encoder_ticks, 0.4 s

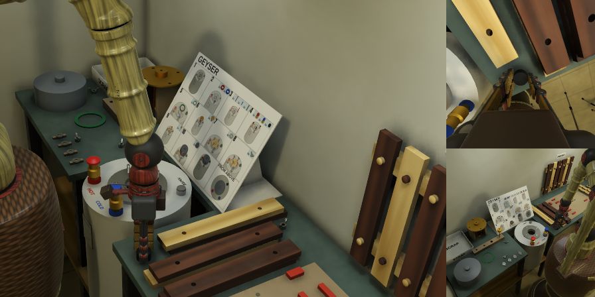R joints 29 7 47 113 0 14 -9, 352 -180 25, -1 0 -100, -34 -94 0, 33. Torso joints 262. Base. Camera 5 -1181 986, 40 75 -54, 90 -43 7
2381,2123,2578,3337,2045,2203,1944,33,262,0,0,2048

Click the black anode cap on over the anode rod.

2339,2062,2544,3378,2046,2256,1986,23,262,0,0,2048
